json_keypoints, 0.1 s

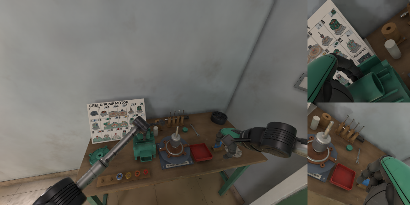R 398 -236 318, 0 -1 -100, 99 13 0, 27, tips 15 18 124, 15 76 125, 6 44 74, -10 40 66, -21 39 59. L 555 123 180, 2 0 -100, -95 -30 -2, 42, tips 13 -17 125, 24 -74 126, 8 -74 127, -10 -43 56, -22 -42 51. Base. Camera 91 10 734, 83 9 -55, 11 -99 0
{"right": {"points": [398.6, -235.7, 437.8, 375.0, -239.5, 317.8, 421.7, -233.4, 317.7], "thumb": [15.3, 17.6, 124.0], "index": [14.9, 75.9, 125.4], "middle": [6.1, 43.6, 74.5], "ring": [-9.7, 39.9, 66.0], "little": [-20.9, 38.6, 59.1]}, "left": {"points": [552.2, 122.3, 299.9, 524.8, 113.3, 179.3, 584.2, 131.9, 180.5], "thumb": [13.0, -16.7, 125.0], "index": [23.7, -73.6, 126.3], "middle": [7.7, -74.4, 127.3], "ring": [-10.5, -42.8, 56.1], "little": [-22.1, -42.0, 51.0]}, "base": [0.0, 0.0, 0.000]}

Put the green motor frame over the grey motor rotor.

{"right": {"points": [399.3, -235.6, 437.9, 375.7, -239.4, 317.9, 422.3, -233.3, 317.8], "thumb": [15.4, 17.4, 124.0], "index": [14.8, 75.2, 125.7], "middle": [6.1, 43.4, 73.8], "ring": [-9.8, 39.9, 66.1], "little": [-20.7, 38.6, 59.1]}, "left": {"points": [551.7, 122.4, 297.0, 519.4, 112.3, 176.6, 586.9, 133.4, 177.5], "thumb": [14.0, -11.7, 124.0], "index": [22.7, -80.6, 125.3], "middle": [7.7, -80.4, 125.3], "ring": [-10.5, -41.8, 58.2], "little": [-21.1, -40.0, 53.0]}, "base": [0.0, -0.1, 0.000]}
